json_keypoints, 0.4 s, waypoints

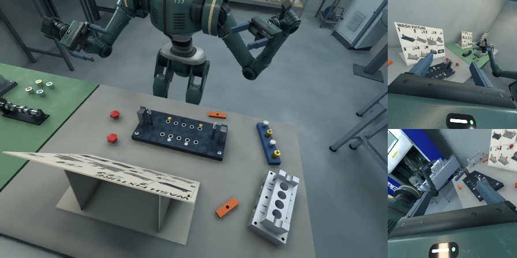R 483 -103 269, -2 100 -7, 90 -1 -43, 110. L 326 388 344, 76 -65 -9, -64 -76 10, 89. Base. Camera 968 458 618, -59 -19 -78, -38 92 6
{"right": {"points": [484.9, -222.5, 277.6, 424.0, -102.0, 297.4, 541.1, -103.6, 240.9]}, "left": {"points": [235.5, 465.7, 354.9, 291.8, 346.8, 349.0, 361.0, 429.7, 338.2]}, "base": [0.0, 0.0, 0.000]}

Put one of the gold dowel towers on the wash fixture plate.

{"right": {"points": [484.9, -222.4, 277.6, 424.0, -101.9, 297.5, 541.1, -103.6, 241.0]}, "left": {"points": [273.9, 500.4, 305.7, 371.3, 433.1, 269.3, 387.6, 491.3, 257.4]}}
